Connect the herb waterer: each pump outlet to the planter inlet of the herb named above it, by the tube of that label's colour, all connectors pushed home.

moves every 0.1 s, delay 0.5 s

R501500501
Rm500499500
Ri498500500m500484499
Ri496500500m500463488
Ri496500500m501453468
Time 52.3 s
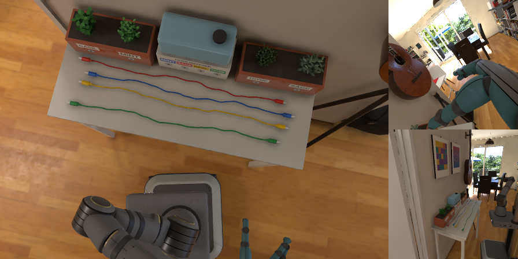C582 R539674218540517590591504459081t513490603i518589604m503590605e437705222

Ri497500500m502464463
Rm501484473
Rm501496488
Rm500499494
Rm500500496
R501497501m500500497
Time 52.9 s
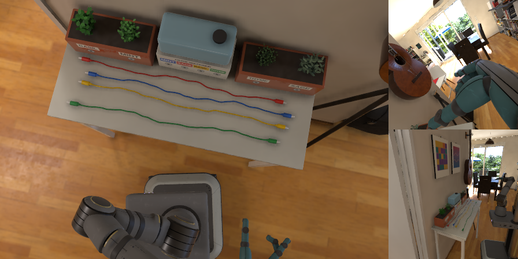C582 R539674218540517590591504459063t513490603i514589604m504541578e437705222

R501491501e500491500
R501482501e500482500
R501474501e500475500
R501470501e501473499
R501471501e501473499
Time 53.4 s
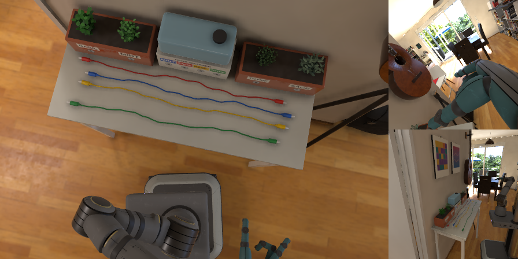C582 R539674218540517590591504459061t513489603i513589604m505537563e437705222

R501473501e501474500
R501476501e500476500
R501477502e500477500
R501481502e499479501
R501488501e498484501
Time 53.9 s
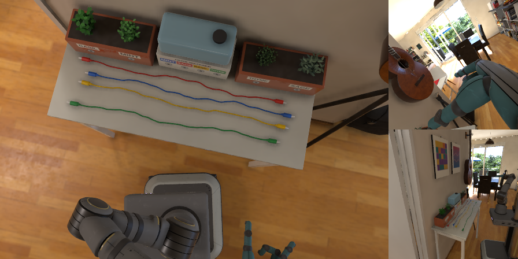C582 R539663218540517590591504459061t513489603i513589604m505537563e437695222

R501495501
hold
hold
hold
R502500502
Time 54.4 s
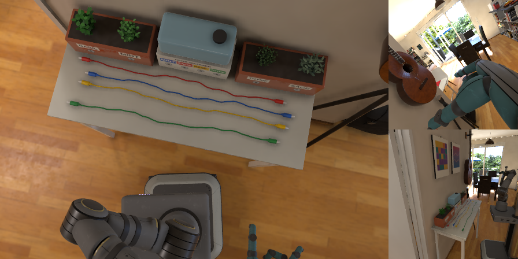C582 R539654218540517590591504459061t513489603i513589604m505537563e437687222

R505501505498498500500
R511503511497496500500
R516506518495493499500
R521509527493490498500e504486478
R524514537491487498500e506482472
R526519547489485497500e510479468
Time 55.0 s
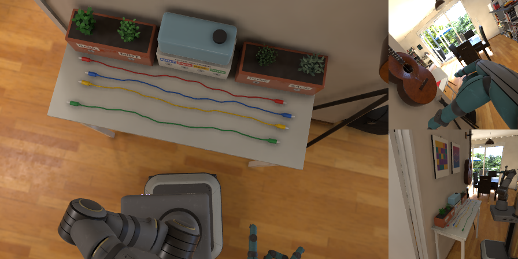C582 R539654218540517590591504459061t513489603i513589604m505537563e437685222

R525526559487482496500e515476466
R519533571486479495500e521474464
R510541582484476495500e528473464
R497550592483474493500e534473466
R480558599481472492500e540473470
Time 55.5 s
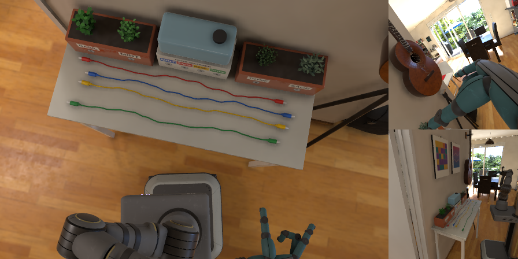C582 R547659231525527593597497475061t513489603i513589604m505537563e439677212

R462564599480470490500e545474475
R447566592480470488500e548476482
R438564580482471485500e549479490
R432561567483473483500e549482497
R426560555482474481500e547485506
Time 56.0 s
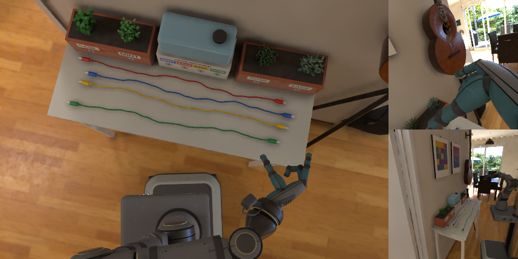C582 R549679268495549587598486513061t513489603i513589604m505537563e452665197

R421561544481474480500e543488514
R421560532481475478500e537491522
R429555520482477476500e531494526
R440549510483480474500e523497529
R450545502483482473500e516499531
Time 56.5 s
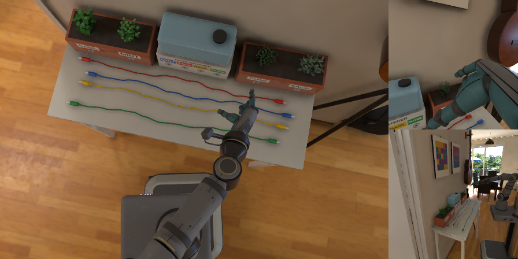C582 R521708301477575562578476558061t513489603i513589604m505537563e474656193

R455543496483483473500
R459540491483484473500
R463536486483484473500
R467532483484485473500e493505526
R472528482486485475500e489505523
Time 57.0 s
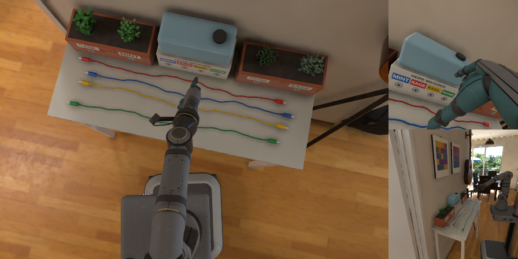C582 R491732309494595532543474586061t513489603i513589604m505537563e487654204

R476523482488486477500e486505519
R481519483489488479500e486505516
R485515485491490482500e487505513
R489511487492492485500e489504510
R493507490495495490500
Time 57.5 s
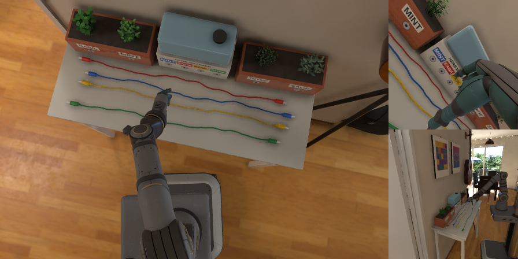C582 R476749302529595510512486598061t513489603i513589604m505537563e486655217

R496504494497497494500
R499502498498498497500
R500500500499499499500
hold
hold
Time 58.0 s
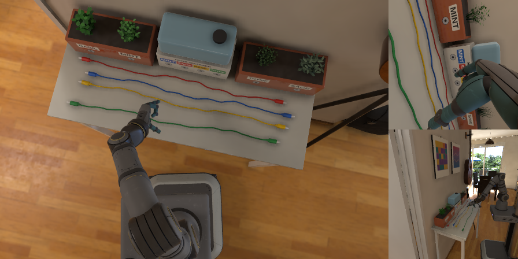C582 R470754296552585504495498600061t513489603i513589604m505537563e481657222

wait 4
B500498499
B499489494
B498476486
B497463479
B496453473
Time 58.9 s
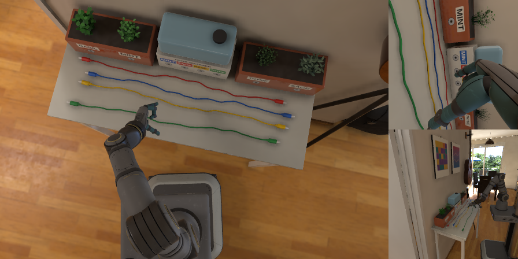C582 R470755294555583504493500600061t513489603i513589604m505537563e480657223

B494445468
B493439465
B493437464
B494439464
B494443467
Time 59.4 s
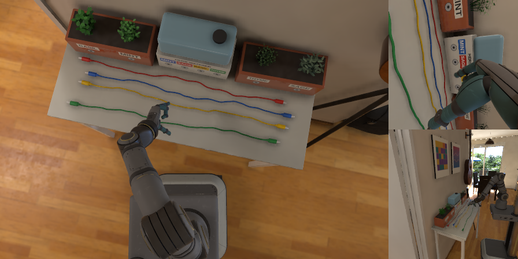C582 R487755295555583501498500600061t513489603i513589604m505537563e497657223

B495450471
B496460477
B498472484
B499485491
hold
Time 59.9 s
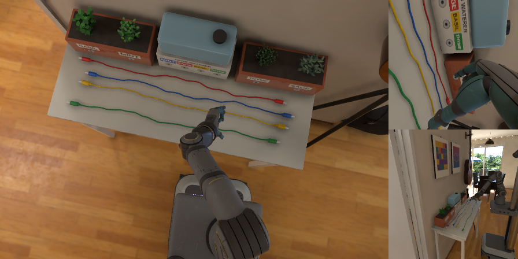C582 R529755292555583495510500600061t513489603i513589604m505537563e527657219

hold
hold
hold
hold
R503504499t500505501i500495501
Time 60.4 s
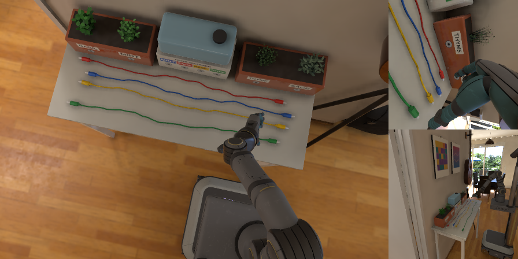C582 R556755287554584490517500598061t513489603i513589604m505537563e548657215

R505509499t500511501i500490501
R507514500t500512501i500487501
R507515502t500513500i500487500
R507516504t500512500i500487500
R507515505t500512500i500488500
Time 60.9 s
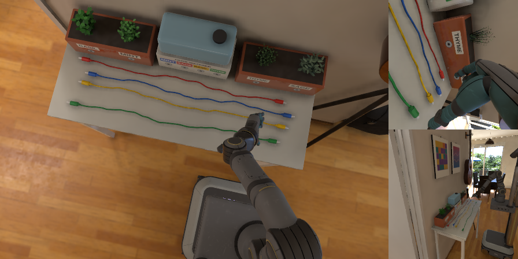C582 R556755287554583490517500598060t513490603i513589604m505537563e548657215

R507515506t500513500i500488500
R507515506t500510500i500495500
R507515505t500503500i500496500
R507516503500501500500t500505499i500491499m500500499
R507515500t500501500i500498500m501500500
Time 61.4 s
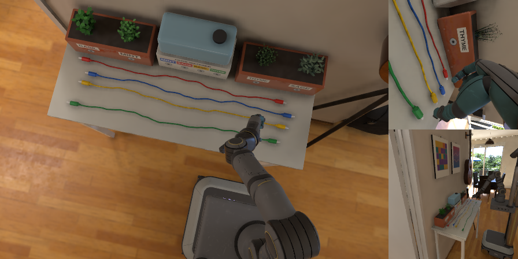C582 R558761287554583490517500598032t513508605i513569605m505537563e548659221

R507514497t500507499i500494499m500500499
R507510492t500500501i500503500m500500501
R507507487t500499500
R506504485
R506504484
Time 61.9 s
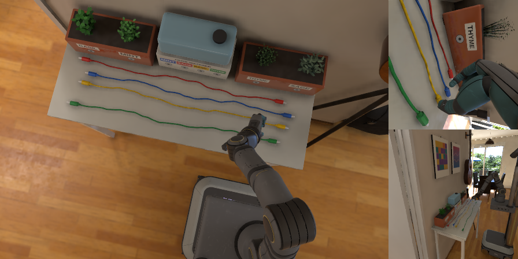C582 R561768289554583490518500598015t513519604i513557605m505537562e548663227

R506504485
R506504487
R504503491
hold
hold
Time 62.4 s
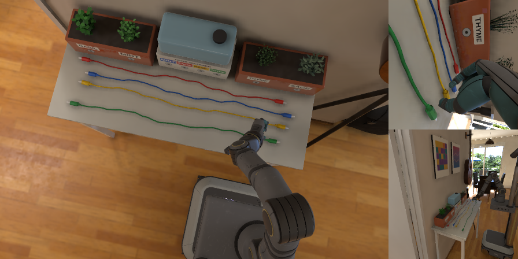C582 R563772286554583490518500598015t513520604i513559605m505537563e548663227

hold
R505504500
R509509500500499500500
R512514499
R513517498
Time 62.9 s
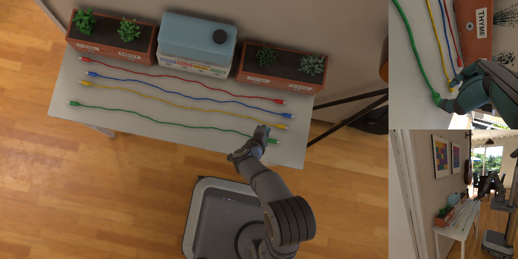C582 R565774281554583490518500598016t513519604i513559605m505537563e548662226

R512516498
R510513499
R506507499
hold
hold
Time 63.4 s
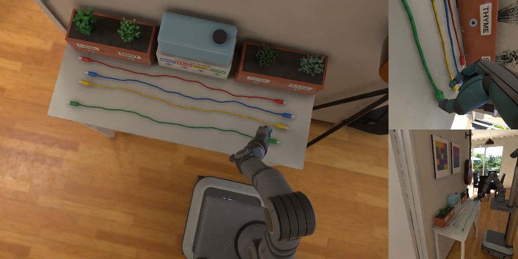C582 R569778280555583490518500598016t513519604i513559605m505537563e549665230

R501500500
hold
Rt500503500i500499500
Rt500505500i500497500
R501501501
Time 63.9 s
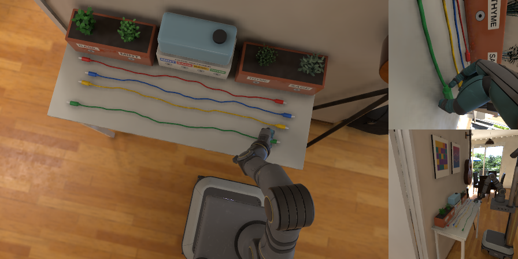C582 R571781280555583490518500598016t513519604i513559605m505537563e550667233

Rt500504500i499496500
Rt500504500
R501500500i500496500
R501499500t501504500i501496500
R500495505t501504500i501496500
R499491511t500504500i500496500
R497488522t500503499i500497499m500500499
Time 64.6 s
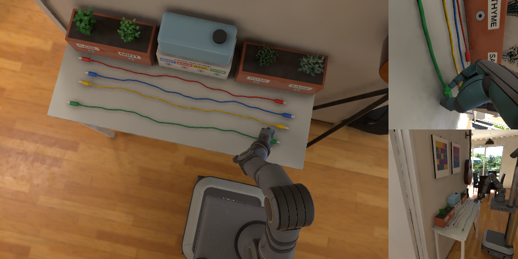C582 R571781280555583490518500598010t512524604i513556605m505537563e550667233

R496486531501498500500t501507498i501493498m500500498
R494485538503493500500t502511496i502489496m500500497
R493484540505488500500
R492486535506483499500t501512496i501488496m500500497
R493488528507480498500
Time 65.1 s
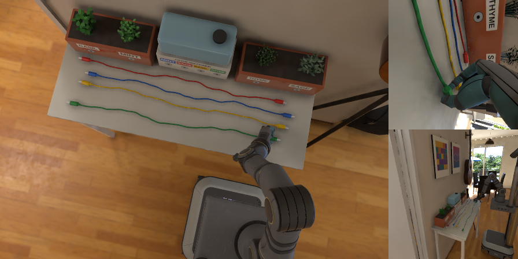C582 R571779283555583490518500598005t512527605i513553606m505537563e549666232

R493492522507479497500i502489496m500500497
R493495519507478497500
R493497516507478497500
R493498513506478497500m500500497
R493499510504478497500
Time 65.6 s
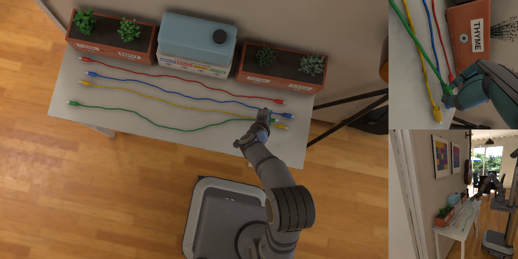C582 R567773300556583506499493600003t513528604i513552605m505537559e550666232

R493499507503477496500
R494499505502477496500m500501498
R494499504501477496500
R494499503499477496500
R494499503498477497500
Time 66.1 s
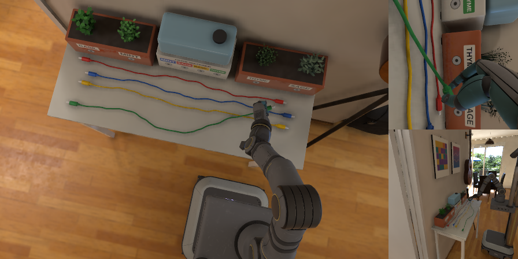C582 R564771308553578532466485593003t512528604i513551605m506537555e554667233

R494498503497477497500
R494499502496478497500
R495498502495478498500
R495498502494478498500
R495498504493478499500
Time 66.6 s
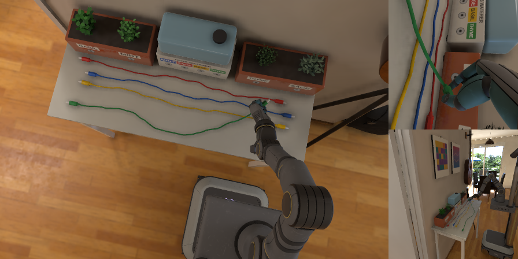C582 R561771310543575550435488575004t512528604i513551605m506538553e561667233

R495499504492478499500
R496499506492478499500
R497499506493479500500
R497500507493482500500
R497502508494485500500
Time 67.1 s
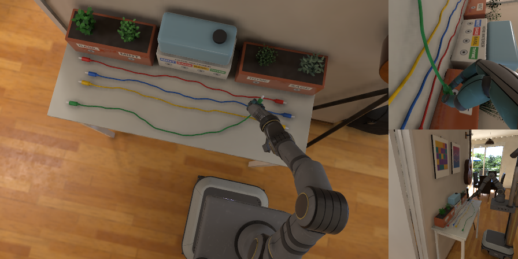C582 R557770311527578556413495549004t512528604i513551605m506538553e568668231

R498505510495490500500
R499507511497494500500
R499505508
hold
R500500501
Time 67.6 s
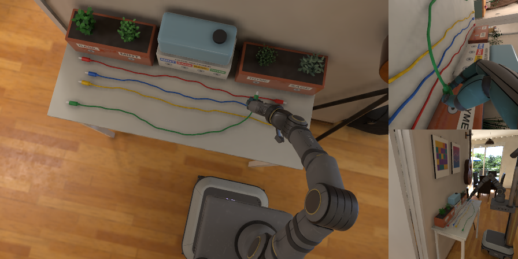C582 R555770314512584553402499522004t512528604i513551605m506538553e573671234

hold
hold
R501500502499501500500
R502500505
R503500507498501501500
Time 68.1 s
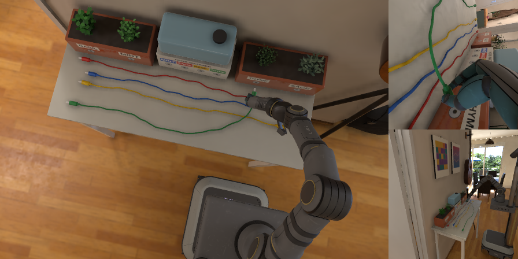C582 R554772317509585552401500517004t512528604i513551605m506538553e572674237

R503499509498501501500
R503500509
R502499509499501500500
R501499508
R501500506
R502500505
R502500505
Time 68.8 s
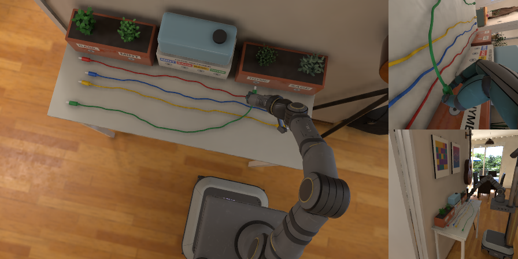C582 R555772320509586549402500518004t512528604i513551605m506538553e571676239

R502499505
R501499505
hold
hold
R501500502
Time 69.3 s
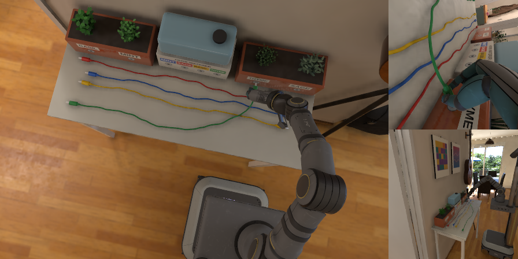C582 R556772323509587549402500519004t512528604i513551605m506538553e571677241

hold
hold
Rt501515495i502486495
R502499503t502523490i503478490
R503499505499501500500t503527488i505475488
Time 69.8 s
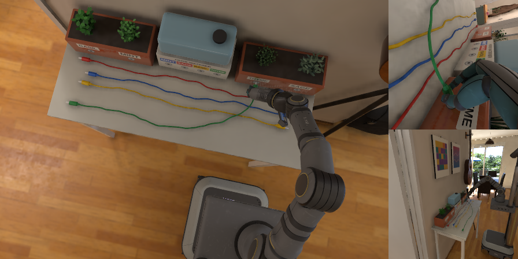C582 R556772324509587549402500519004t513528604i514551605m506538553e571678241

R503499506i504474488
R503500508i503474487
R504500508
R505500509
R505499510
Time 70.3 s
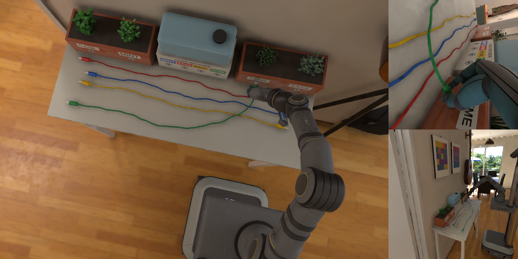C582 R556772325509587548402500519003t514529604i515551605m506538553e571678242

R506500511
R506500512501501500500
Rt499525488
R505500508t500526487
hold
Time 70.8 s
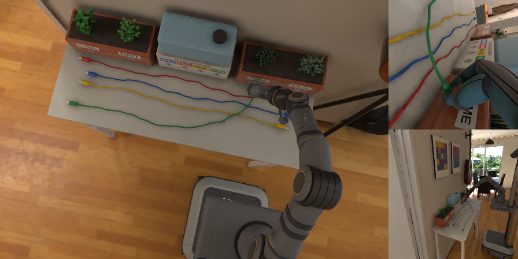C582 R556772326509588547402500519002t516530604i514552605m506538553e570679243

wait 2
R504500504
R503500501e505498497
R503500498
R502500497
R502500497
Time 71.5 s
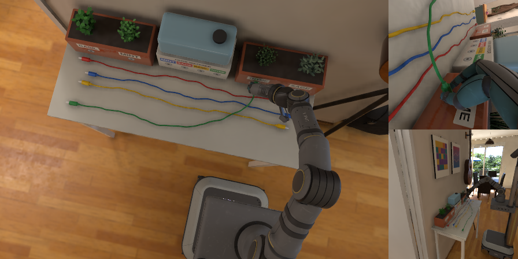C582 R557772328509588548402500519002t517530604i514552605m506538553e570680244

R502500498
Rt503525488
hold
hold
R502500500t502513495i503486495
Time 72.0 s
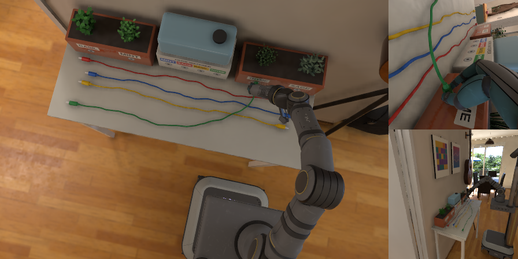C582 R557772327509587548402500519002t514530604i513552605m506538553e571679242

R502499500t499500500i500499500
R501494497t500499500i500501500
R500489494t500498500i499501500
R499484491502503500500t500498500i500501500
R499482490505506499500t500497500i500502500
R498485491508510499500t500492500i500505499m500500503
R499490493511513499500t499492501i499503500m500498506
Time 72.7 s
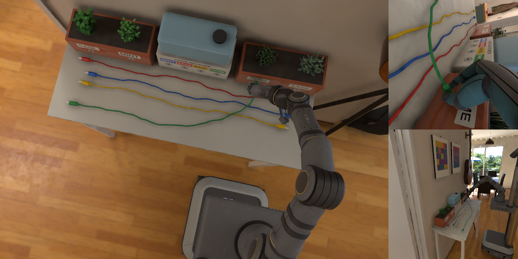C582 R557772327509587548402500520004t514529604i513554606m506538553e571679242

R499493495513516499500m500498506
R499495495513517500500t499497500i500501500m500499506
R499495494512517500500
R501495495513518500500
R502494496513519501500
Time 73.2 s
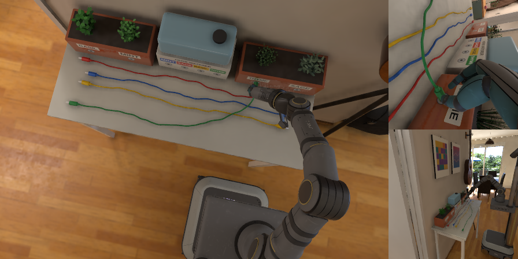C582 R556765323514583553404499528011t514524604i513558605m506538554e572672235

R504494497513520502500m500501501
R504493497511520503500
R505494497510520504500
R506494498508521505500
R507495498506521506500
